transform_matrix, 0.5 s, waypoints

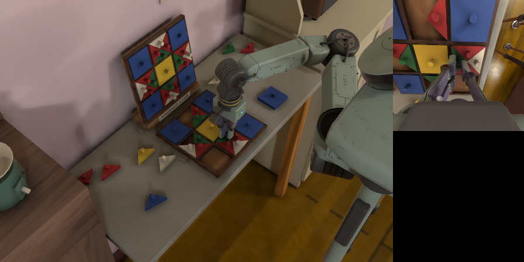R 557 9 53, 0 0 -100, -100 -2 0, 10. Base. Camera 56 736 1133, 41 -48 -77, -77 -64 -1
matrix: 0.019 -1.000 0.002 0.557 -1.000 -0.019 -0.002 0.009 0.002 -0.002 -1.000 0.053; gripper: 0.010
base: 0.000 0.000 0.000

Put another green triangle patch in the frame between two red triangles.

matrix: 0.020 -1.000 0.002 0.557 -1.000 -0.020 -0.002 0.009 0.002 -0.002 -1.000 0.044; gripper: 0.000
